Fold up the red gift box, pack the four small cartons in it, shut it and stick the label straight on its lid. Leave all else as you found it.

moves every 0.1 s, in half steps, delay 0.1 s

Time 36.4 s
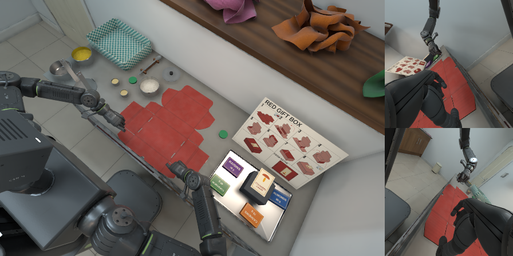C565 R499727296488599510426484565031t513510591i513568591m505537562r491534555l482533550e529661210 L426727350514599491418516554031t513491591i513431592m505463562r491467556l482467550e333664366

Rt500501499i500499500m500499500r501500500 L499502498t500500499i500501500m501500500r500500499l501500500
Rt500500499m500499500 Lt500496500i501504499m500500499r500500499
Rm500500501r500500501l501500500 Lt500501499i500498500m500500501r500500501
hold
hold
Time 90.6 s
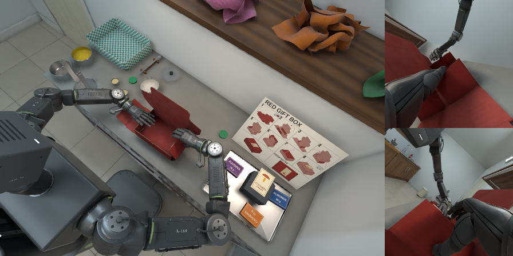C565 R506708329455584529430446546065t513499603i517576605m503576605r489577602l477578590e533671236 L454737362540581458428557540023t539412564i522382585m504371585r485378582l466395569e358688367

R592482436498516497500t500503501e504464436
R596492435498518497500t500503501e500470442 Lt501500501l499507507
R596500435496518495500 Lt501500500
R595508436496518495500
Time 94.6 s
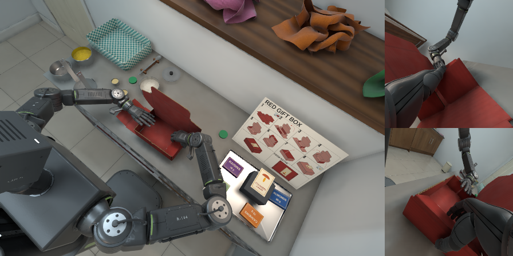C565 R503728333496600503415495553053t513507604i518572605m503573605r490573602l477574591e534667251 L454737362540581457428557540022t541411562i522382584m504371585r485378582l466397571e358688367

Rm500499500
R500506503t500505500i499499500m500499500r500495500l500494500
R501512507m500499500 Lt501502502
R503518510t500505500m500501500r500495500l500494500
R507520509t500507500i500496500m500498500r500497500l500499500 Lt502502502
R509518508i500495500m500497500 Lt502501502
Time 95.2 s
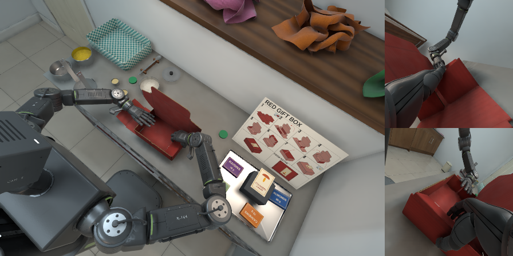C565 R503730334496600503415495553050t513510604i518572605m503573605r490568602l477568592e533668252 L454737362540581457428557540022t540411562i522382584m504371585r485378582l466397571e358688367

R512514506i500494500r500499500 Lt502502502
R512510506t499506499i499494500m500496499r500499500l500499500 Ll499504505
R514508505t499506499i499494500r500498500l500498500
R512506503500500500500i499493500m500496500r500499500l500497500 Lt501501502
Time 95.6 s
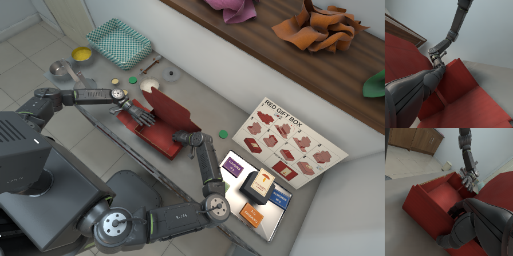C565 R505732334496600503415495552043t513514604i518570605m504570605r490567602l477568592e533669253 L454737362540581457428557540022t540411563i522382584m504371585r485378582l466396570e358688367

R510504500t499504500i500493500m500496500l500497500 Lt502501501
R509504498r500499500
R510504497t500503500i500493500m500496500l500498500 Ll499506507
R509504495t500503499i499492499l500498500
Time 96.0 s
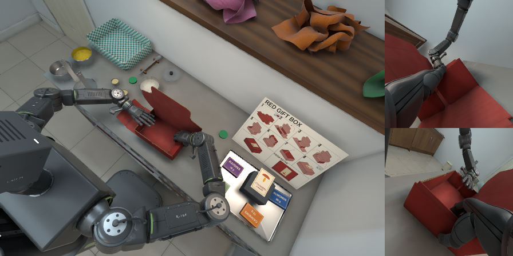C565 R507733334496600503415495552037t513519604i518568606m504568605r490566602l477564592e533670253 L454737362541581458428557540023t541412563i522382584m504371585r485378582l466395570e358688367

R509504495t500504499i499494499r500499500l500498500 Ll499507507
R509504495499500498500t500504499i499494499m500497499l500498500
R509504495495500494500t500503500l500498500 Lt501500500
Rr500499500
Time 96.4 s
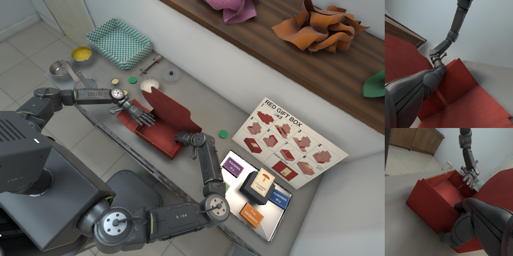C565 R508733334496600502415495552032t513522603i518567605m504567605r490565602l477562592e533670253 L454737362540581458428557540022t541411562i522382584m504371585r485378582l467398572e358688367

Rm500496500
Ri500493500m500496500 Li500500499
R502500499500500500500 L502500499500500500500
Lt501501502l499504504
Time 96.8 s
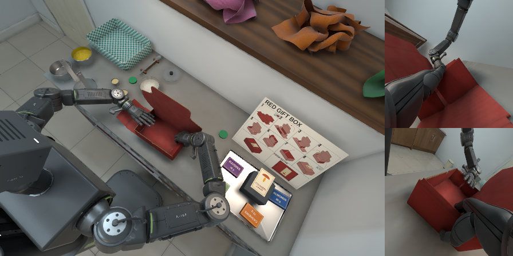C565 R508733334498600501415498552031t513524603i518567606m504567605r490565602l477561592e533669253 L453737362541581458428557540021t541411562i522383586m504371585r485378582l466398572e358688367

Li500497496
Rt500503499i500493499m500496499r500499500l500499500 Lt500501501l500502502
Rt500505499i500493499r500499500l500498500 Ll500501501
Rt501506499i500492499 Ll500500501
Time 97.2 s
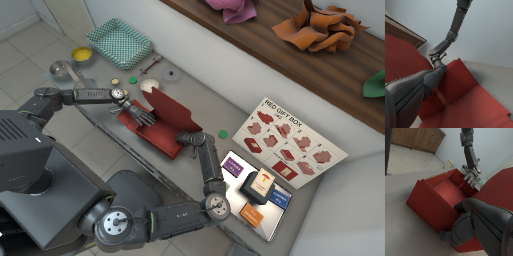C565 R508733334498600501415498552029t513523603i518565606m503565605r490564602l477561592e533669253 L454737362541581458428557540022t542412563i522383585m504371585r485378582l466400574e357688367

R502502496t501507499m500496500r500498500 L499510496497500502500t498500501
R503502495499500496500t501508498i500491499 L497518492495500507500l500500501
R505504493497500492500t501510497i499490498m500495499l500499500 L497520492493500508500
R505506494494500489500t501511497i499489498m500494499r500498500 L497520492t499500500
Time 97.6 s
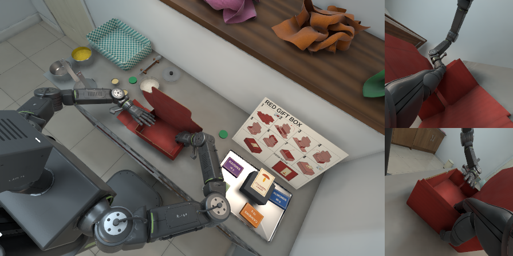C565 R508733333500600500415500552026t513526603i518564606m503564606r490563602l477559592e533669253 L454737362540581457428557540022t540412563i522382585m504371585r485378582l467395570e358688367

R505508496493500488500i500488498m500493498l500498500
R503506498492500486500t502510497i500487498r500497499 L498520494
R503506498t502510497m500493499r500497499
R503506498495500494500t502511496i500487497 Ll499506506
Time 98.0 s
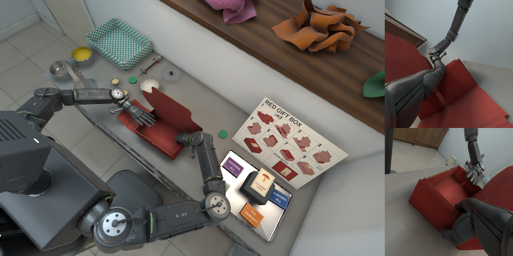C565 R509734333506600497415506552022t513528603i518563605m503563605r490561602l476558592e533667254 L454737362540581457428556540022t540411563i522382585m504371585r485378582l467394568e358688367

Rt502512496i500487497m500493499 Lt501500500
Rt502512496i500486497r500498500 Ll499506506
Rt502514495i499485497m501492498r500498500l500499500
Rt502515495r500498500
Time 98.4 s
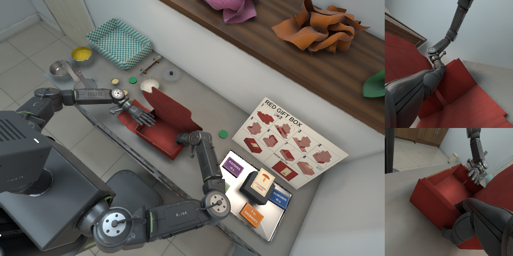C565 R509734333507600496415509552019t513530602i518561605m503561605r490560602l476558592e533667255 L453737362539581457427556540021t540411561i522382585m504371585r485378582l467396570e358688367

Rt502516494i499484496m500492498r500497500 Ll498505505
Rt503517493i500483496m500491498l501498500
Rt503518492m500491497r500497499 Lt500501502l499506506
Rt503519491i499482495m500490497r500496499 Ll499505506
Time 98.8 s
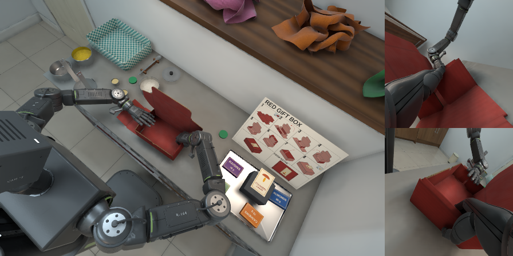C565 R509734333507600496415509552017t513531602i518560605m503560605r490559602l477556592e533667255 L453737362539581457427556540021t540411561i522382584m504371585r485378582l466397571e358688367

R500502500498500497500t503520491i499482495l500499500
R499502498495500494500t503521490i499481494 Lt500501502
R498504501494500489500t504522490i499480494m501490497 Ll499505506
R498504501493500488500t504524489m501489497r500497500l500499500 Lt500501502
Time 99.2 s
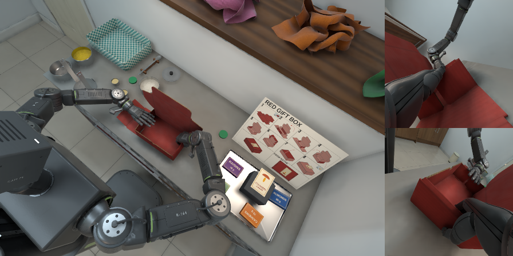C565 R509734333509599494415511552015t513531602i518559605m503559605r489557601l477555592e533667256 L454737362539581457428556540022t540411562i522382584m504371585r485378582l466397571e358688367

R498504501493500488500t504525487i499480493
R498504501493500488500t504527486i500479493m500489496r500497499l500498500
Rr500496499
R500504500495500494500t505528485i500479493m500489496 Lt501501501i500498497l500506507
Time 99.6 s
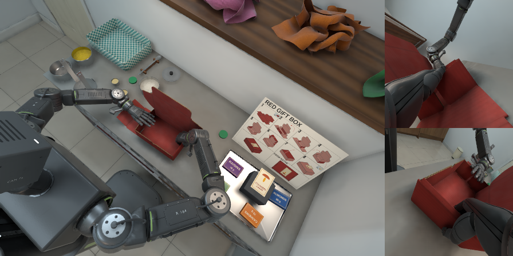C565 R509734333516598490416519552013t512531602i517557605m503557605r489556601l477553592e533666258 L454737362540581457428556540022t540411563i522382584m504371585r485378582l466396570e358688367

R500504500498500497500t505530484i500479492 Li500500499
Rt506531483i499478492m501489496l500499500
Rt506531481i499477491m501488495r501497499 Li501500500l500507508
Rt506532481r501496499 Li501497496
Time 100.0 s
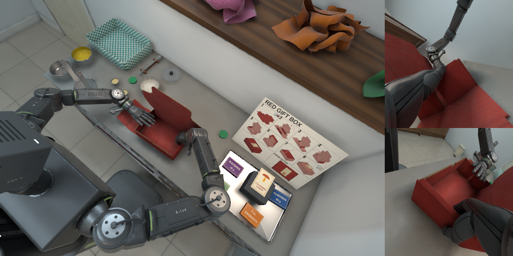C565 R509734333518598489417521551011t513532602i515556605m503556605r489555601l477552592e533666258 L454737362540581457428556540022t541411563i522383586m504371585r485378582l466395570e358688367

R500504500502500503500 Ll499508508
R502502499508500514500 Ll499508509
R504502499514500525500 Li500497496l499508508
R504500499520502532500 Ll499506506
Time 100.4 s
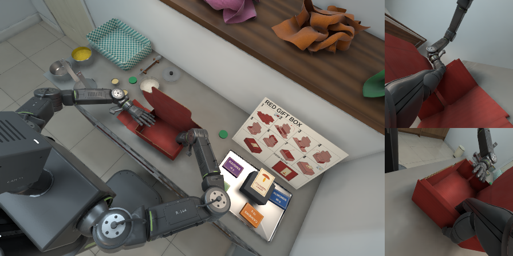C565 R509734332512599493415514551010t512532602i514555605m503555605r490554601l477552592e533667256 L454737362540581457428556540022t541411563i522382585m504371585r485378582l467396571e358688367

R504500499521502534500 Lt501500500l499506506
R503500498523502536500t506531481i503477491l500498500 Lt500500499l499506506
R504498499523500536500
R504498499523500536500e492528476 Ll499506506
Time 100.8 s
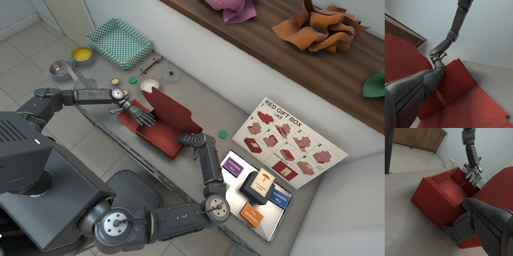C565 R510734332492600505415491552008t513535601i517555605m503555605r490554602l477553592e532672250 L454737362540581457428556540022t540411562i522382585m504371585r485378582l467397572e358688367

R503498500523502536500t505528483r500496499l500496499 Lt500500501
R502498499523502536500
R504496499520502532500
R504496499516504523500t504530482i498480491m500492496l500495499 Lt500501501
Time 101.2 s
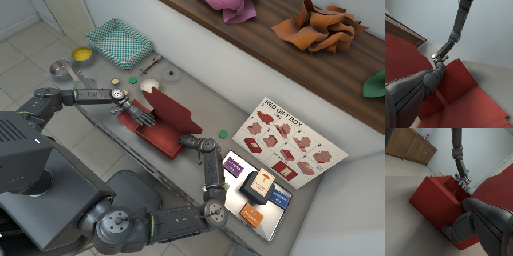C565 R509734333474595515418470549008t514532602i518553605m504552604r490553601l477553592e530676248 L453737362540581457428556540021t540411562i522382584m504371585r485378582l467398572e358688367

Ri498482492m500493497l500496499 Lt501501501
Ll499505505
hold
Lt500501501
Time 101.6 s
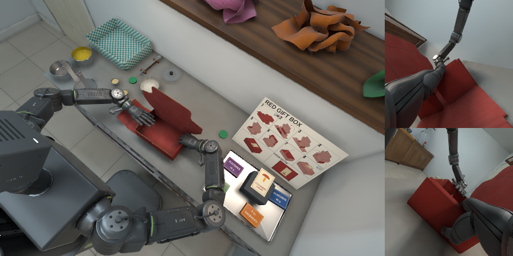C565 R509734333472594517419467548009t514531602i515552605m503552604r490552601l476553591e530677248 L453737362540581457428556540022t541411562i522382584m504371585r485378582l466398572e358688367

Rt501522491i502491498m500496501r500504500l498503500 Ll499504505
Rt498512498i503491500m501489499r501510499l499514500
Rr502509498l499516500 Lt500501502i500501500
Ri501489498r501511499l501516499 Ll500505506
R505504496t499514497m500491496r500505501l501508499
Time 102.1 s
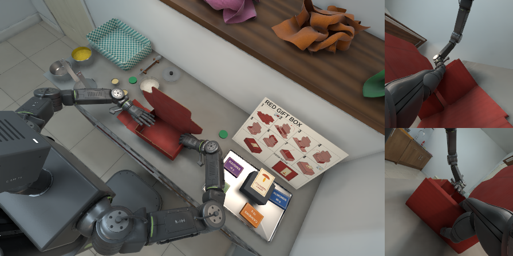C565 R509733333471594518420466549011t513528605i518553607m504551607r491562600l475569591e530677247 L453737362540581457428556540021t540411563i522384586m504371585r485378582l466395569e358688367

Rr499502501l499498500 Li500496495
Rr499499501l498493501
Lt501500500l499507508
hold
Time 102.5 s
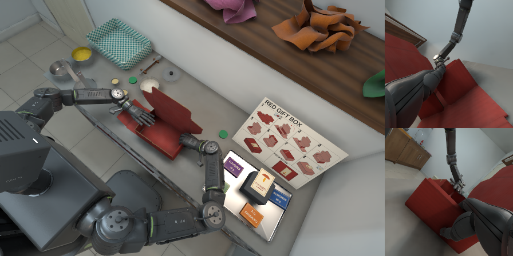C565 R509733333471594519420465550011t513528605i519552606m503551607r490564601l474566592e530677247 L453737362540581457428556540022t540411563i522382585m504371585r485378582l466395569e358688367

Ll499507508
Ll499507507
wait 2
Ll500507507
Ll500507507
L502510493l500507507
L509494485l500507507
L519470475
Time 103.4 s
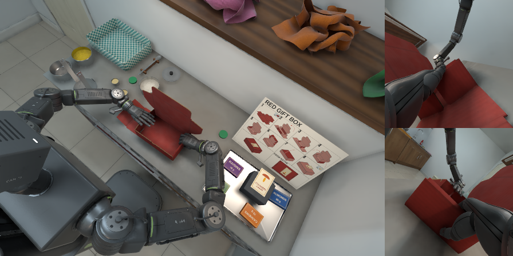C565 R509733333471594519421465550011t513528605i519552606m503551607r490564601l474565592e530677247 L453737362539581457428556540022t541411562i522382584m504371585r485378582l467399573e358688367

L531442455500498503500t503501500
L541420435507496499500t505501500l500504503e493466521
Rr500499500l501499500 L550416415515496496500t505501500l500501501
Rt499512497i500491498 L557422404521494494500t504501500l500495496
